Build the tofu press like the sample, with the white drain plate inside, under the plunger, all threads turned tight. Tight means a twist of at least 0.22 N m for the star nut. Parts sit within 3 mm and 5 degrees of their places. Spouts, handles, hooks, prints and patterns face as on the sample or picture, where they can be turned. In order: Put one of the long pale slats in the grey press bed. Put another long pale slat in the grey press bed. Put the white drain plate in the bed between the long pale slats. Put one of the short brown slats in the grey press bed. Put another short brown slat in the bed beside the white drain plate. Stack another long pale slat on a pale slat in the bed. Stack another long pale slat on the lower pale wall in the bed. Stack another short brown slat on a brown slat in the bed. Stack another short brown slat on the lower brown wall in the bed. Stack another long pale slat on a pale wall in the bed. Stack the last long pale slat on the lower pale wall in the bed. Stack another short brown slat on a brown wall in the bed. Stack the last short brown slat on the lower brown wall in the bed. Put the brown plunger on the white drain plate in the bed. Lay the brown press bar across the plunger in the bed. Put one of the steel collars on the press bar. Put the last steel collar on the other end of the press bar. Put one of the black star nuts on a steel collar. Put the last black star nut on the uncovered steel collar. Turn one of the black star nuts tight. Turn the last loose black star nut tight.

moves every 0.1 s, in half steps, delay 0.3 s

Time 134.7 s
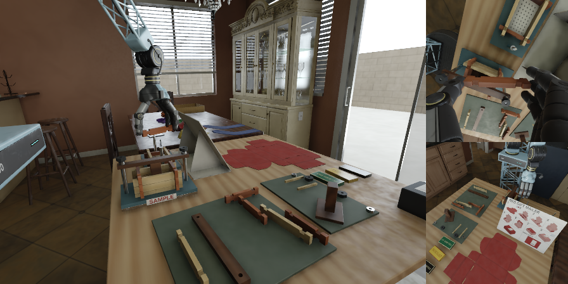C517 R438549477499600498576502566136t500420676i530569679m500579677r470569679e402399404

R478552581502528500500
R484582554502522500500
R494604525500514500500
R498610508
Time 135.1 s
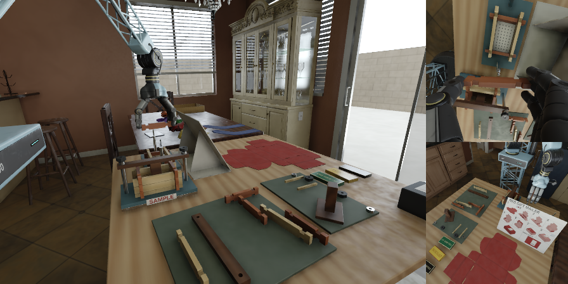C517 R432551498498600499588502547136t500420676i530569679m500579677r470569679e400408418

R500606498502500499500
R503592497
R501568496
R500546498
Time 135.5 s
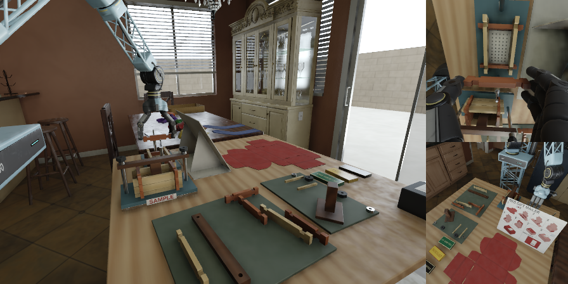C517 R430569503498600498592503539136t500420676i530569679m500579677r470569679e403417428

R500524498
hold
hold
hold
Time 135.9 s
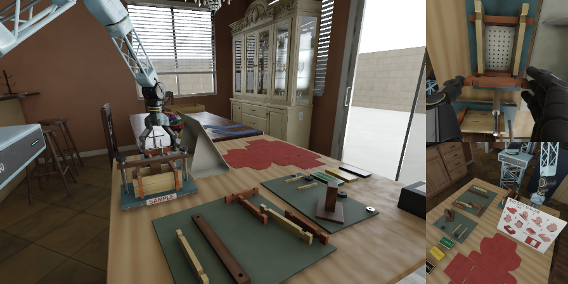C517 R430585503498600499592502539136t500420676i530569679m500579677r470569679e405426435

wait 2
R500502500
R500504498
R502506499
R502506499
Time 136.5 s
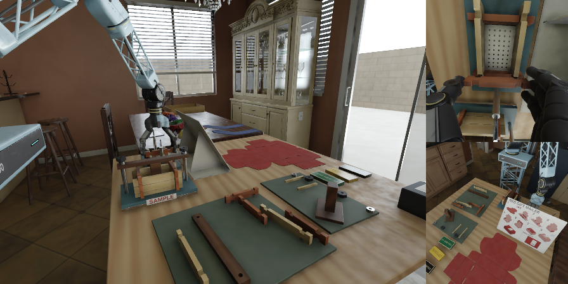C517 R430585503498600500592502539136t500420676i530569679m500579677r470569679e406425435

R500508498
R500510500
R500510500
R500510500
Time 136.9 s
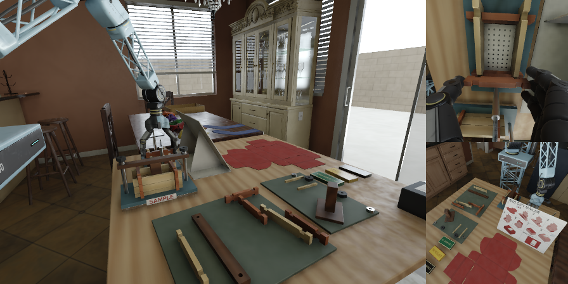C517 R431587503498600500592502539136t500420676i530569679m500579677r470569679e406426435

R500510498
R500510498
R500510500
R500508500
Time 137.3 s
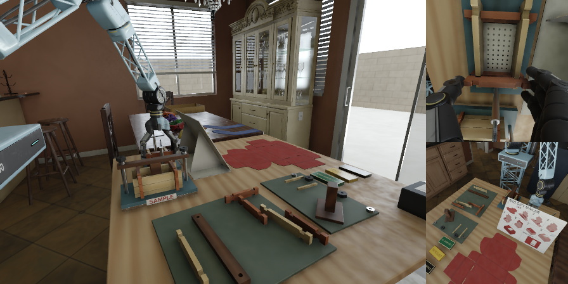C517 R430589503498600499592502539136t500420676i530569679m500579677r470569679e406428436

R500508500
R500508500
hold
R500500500
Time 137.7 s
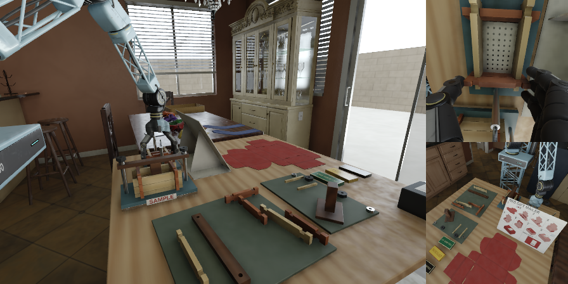C517 R431591503498600499592502539136t500420676i530569679m500579677r470569679e407429437

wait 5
Rt500504501m500491502
Rt500501500m500497501
Rt500499500m500501500
Ri500501500r500501500
R499498498t500499500i500502500m500501500r500502500
R499492498t500499500m500501500
R500476498t500497500i500504500m500503500r500504500
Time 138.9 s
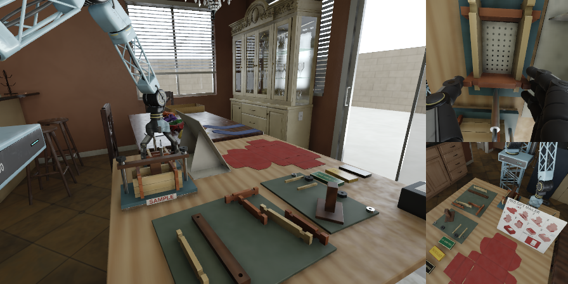C517 R431591503498600500592502539139t500418675i530569679m500580677r470569679e407429437

R500456498t500495500i500509500m500505500r500510500
R501434488500502500500t500495501i500514500m500507501r500512500
R503416472500506500500t500496501i500513499m500506501r500512499
R511410449500514500500t500497500m500502501r500508499
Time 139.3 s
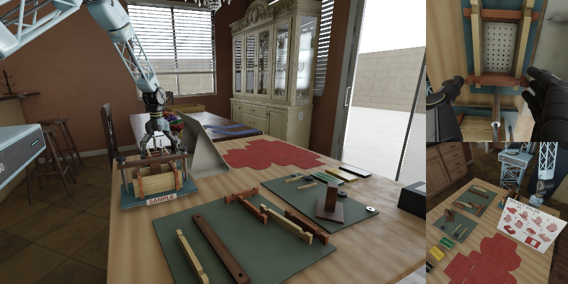C517 R430587503498600500592502539145t500415675i530573679m500583677r470574679e406426435

R519414433500520500500m500499501
R527428416500524500500i500502500
R536440408498524501500r500501500
R544456400498524501500
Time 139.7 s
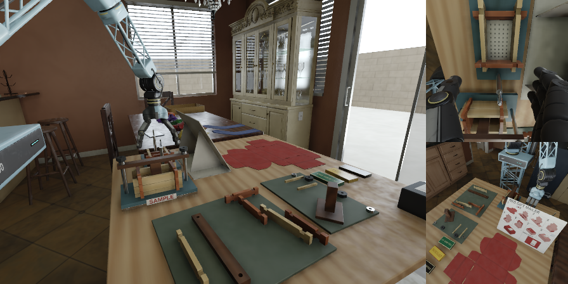C517 R432569494499600500595501531152t500411676i530586678m500588678r470586678e402413423

R550468399498524501500
R554478398498524500500
R560484402498524500500
R564490403500524500500
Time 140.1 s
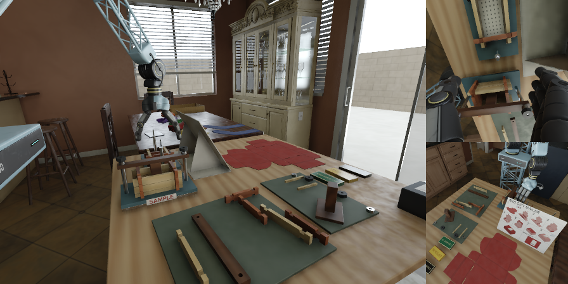C517 R439560477499600501599501517152t500410675i530587678m500587678r470587678e401404412

R569496406500524500500
R573502407498524500500
R576504412498526500500
R579506415498526500500
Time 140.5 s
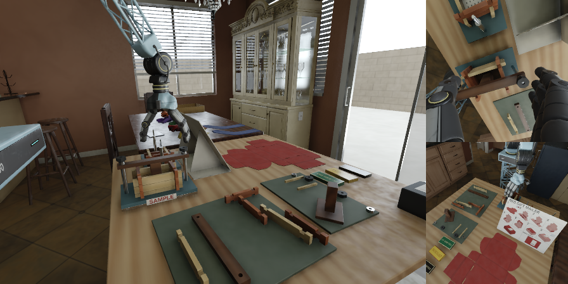C517 R452557457499600501600501499152t500410675i530587678m500587678r470587678e404398401

R581506417500524500500
R586508421500524500500
R589510423498524500500
R591510426498524500500
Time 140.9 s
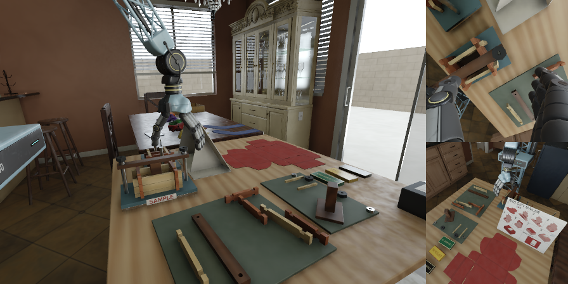C517 R468558439499600501598501481152t500410675i530587678m500587678r470587678e410398395

R592508430499524498500
R596506431500524498500
R597506436500524498500
R598508438500524500500
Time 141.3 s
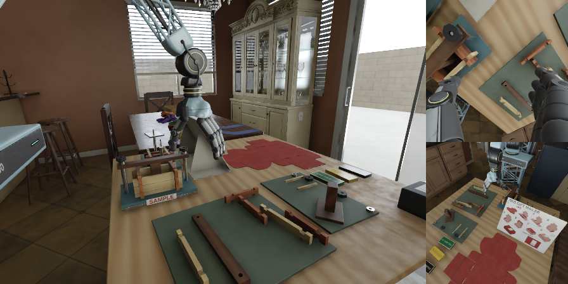C517 R488560421499600500593501463152t500410675i530587678m500587678r470587678e422401390

R600508440498524500500
R601508443499524498500
R603508443500524498500
R600512445500524498500
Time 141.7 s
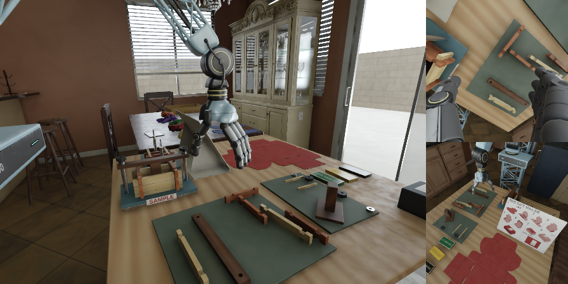C517 R508562409499600500585501447152t500410675i530587678m500587678r470587678e433407387

R602516445500524498500
R601522449499524498500
R601526451499524498500
R600536453500524498500
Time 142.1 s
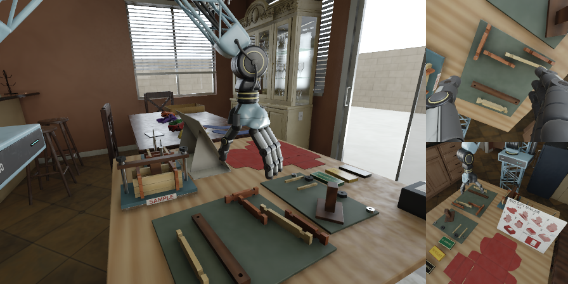C517 R529564397499600501575501434152t500410675i530587678m500587678r470587678e445416384

R596546454500524498500
R587562458500524498500
R577574466500524498500
R558580473499522498500
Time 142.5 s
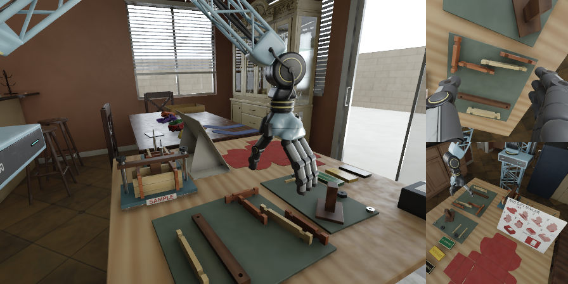C517 R550571387499600500562501422152t500410675i530587678m500587678r470587678e459430382

R540580481499520498500
R518566492500512498500
R507548498500506498500
R502524500
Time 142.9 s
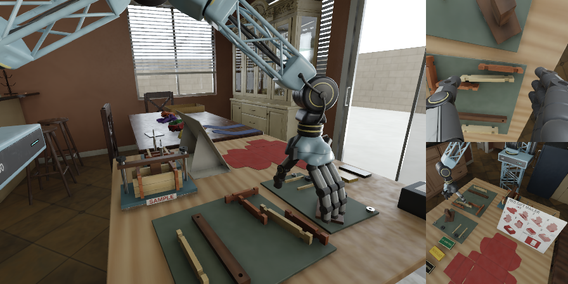C517 R562587382499600500549500413152t500410675i530587678m500587678r470587678e470448382

hold
R500498502500500498500
hold
R500502500
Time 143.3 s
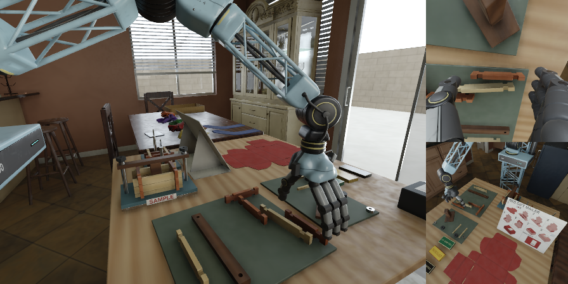C517 R563594381499600500547500411152t500410675i530587678m500587678r470587678e472452382

R499514498
R499526496500498500500
R499532496
R499532498
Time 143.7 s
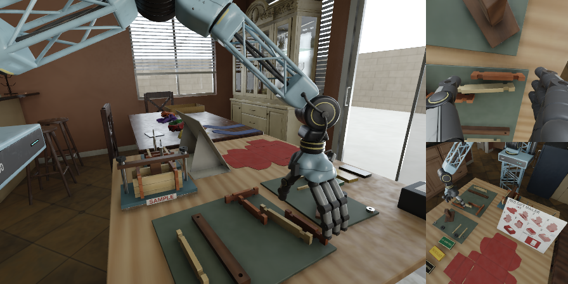C517 R563594381500600500546500411152t500410675i530587678m500587678r470587678e472453382

R498528500
R500522500
R500512500
hold
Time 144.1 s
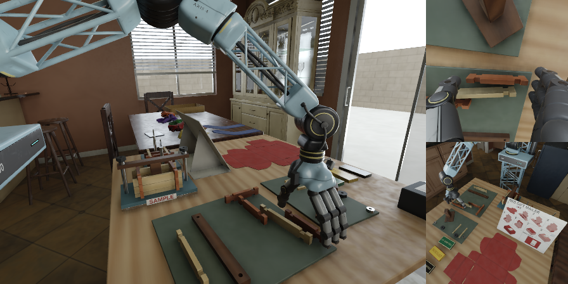C517 R563601381500600500547500412152t500410675i530587678m500587678r470587678e474456381

hold
hold
Rt500503501i500498500m500499500r500499500
Rt500507501i500495500m500495500r500495500
Rt500510500i500492500m500492500r500492500
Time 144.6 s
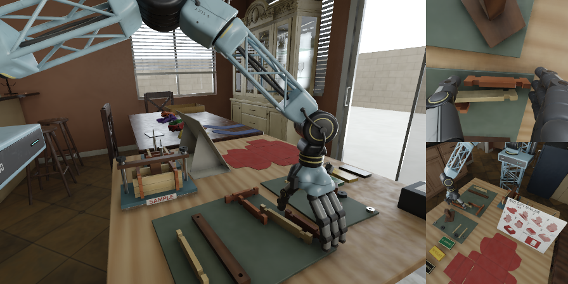C517 R563602381500600500547500412152t500410675i530587678m500587678r470587678e475457381

Rt500511500i500490500m500490500r500490500
Rt500509500i500489500m500489500r500489500
Rt500501501i500496500m500501500r500496500
Rt500495500i500496499r500496499
Rt500499501i500501500m500497501r500501500
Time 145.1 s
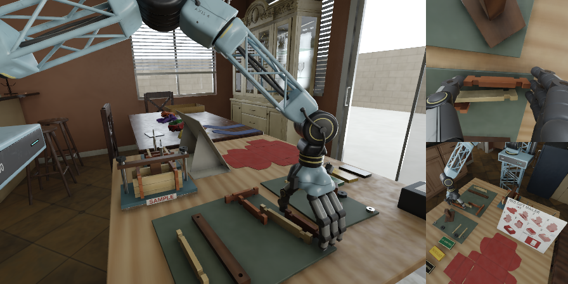C517 R563602381500600500547500412137t500420676i530577678m500580678r470577678e475457381

Rt500505501i500498500m500493501r500498500
Rt500509502i500497501m500491501r500497501
hold
Rt500508501i500496500m500492501
